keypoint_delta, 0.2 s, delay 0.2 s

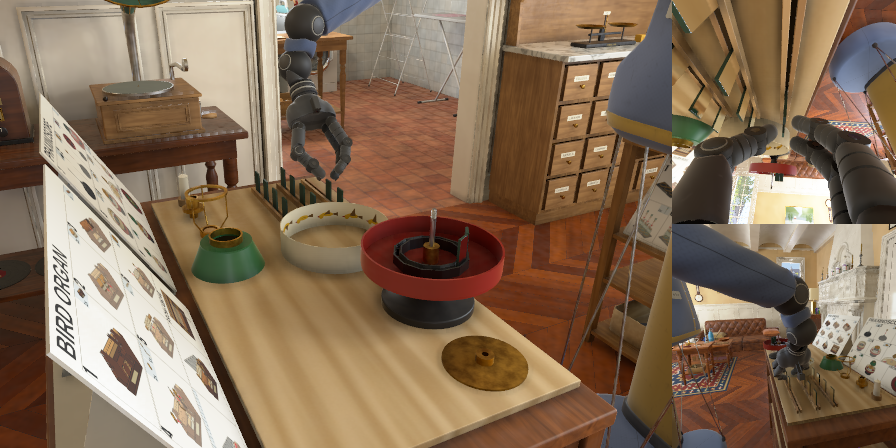R -19 403 1155, 29 73 -62, 90 1 43, 16, tips 0 -20 176, 15 19 178, -15 19 178. Camera 493, 0 42 91, 100 0 0

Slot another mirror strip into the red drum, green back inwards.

R498531502499502501499502501t500500500i500499500m500499500
